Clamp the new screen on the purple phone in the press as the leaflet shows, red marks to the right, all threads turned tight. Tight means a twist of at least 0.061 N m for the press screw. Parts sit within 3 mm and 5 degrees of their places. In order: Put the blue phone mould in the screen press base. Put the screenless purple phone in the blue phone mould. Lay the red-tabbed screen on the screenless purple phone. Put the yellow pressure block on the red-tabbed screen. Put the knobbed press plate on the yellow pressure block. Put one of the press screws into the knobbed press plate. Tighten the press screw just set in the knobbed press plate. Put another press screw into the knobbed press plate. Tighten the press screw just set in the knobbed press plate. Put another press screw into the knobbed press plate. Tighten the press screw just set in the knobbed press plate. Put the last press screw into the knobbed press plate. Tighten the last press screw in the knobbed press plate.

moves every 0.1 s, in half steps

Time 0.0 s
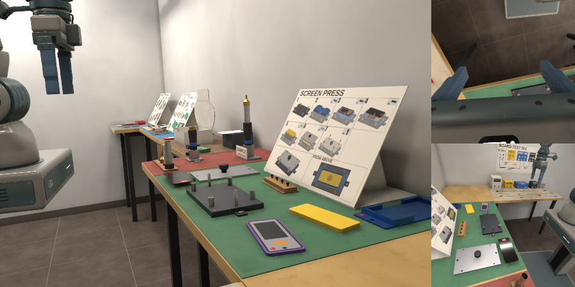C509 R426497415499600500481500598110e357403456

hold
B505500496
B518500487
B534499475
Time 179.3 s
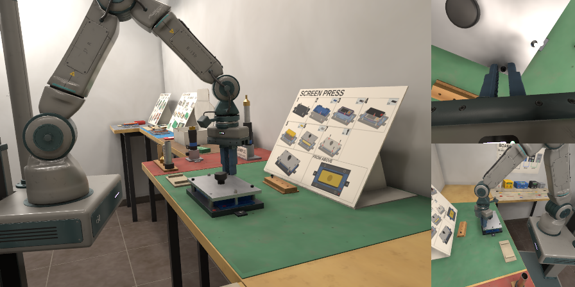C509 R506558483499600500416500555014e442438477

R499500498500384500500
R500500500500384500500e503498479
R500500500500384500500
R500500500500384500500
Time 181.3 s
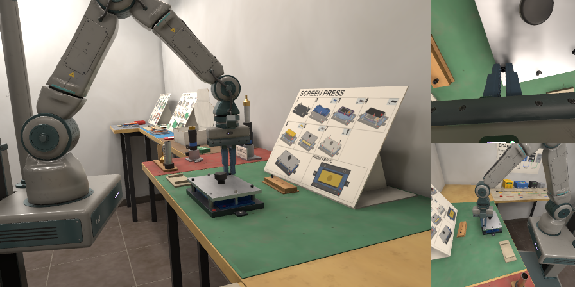C509 R506558483500600500400499493007e443438473

R500500500500612500500
R500500500500610500500
R500500500500610500500
R500500500500612500500
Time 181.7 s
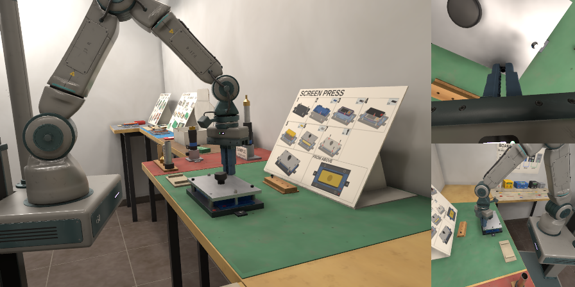C509 R506558483500600500428500570007e442439479

R500500500500612500500
R500500500500612500500e496504535
R502500499500612500500
R502500499500610500500
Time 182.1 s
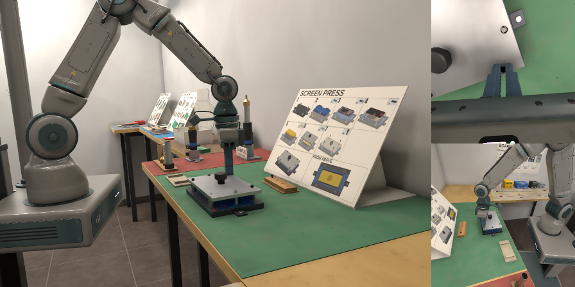C509 R506558483500600500505500600007e441439486

R502500499500610500500
R502500499500612500500
R502500499500612500500
R502500499500612500500e496514541
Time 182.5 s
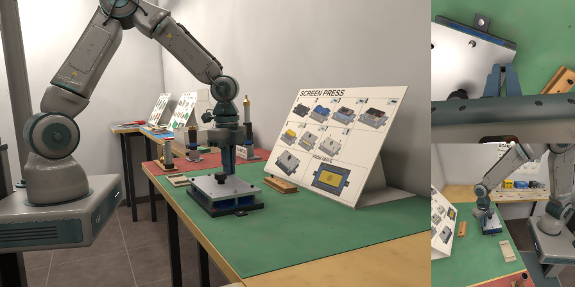C509 R506558483500600500578500563007e440441492

R502500499500612500500
R500500497498606501500
R500500497498586501500
R500500497499564498500
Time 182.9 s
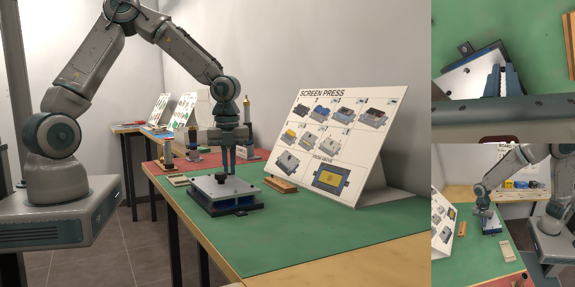C509 R506558483499600500600501492007e439444500

R500500497499554498500
R500500497500552500500
R500500497498550501500
R500500497498550501500
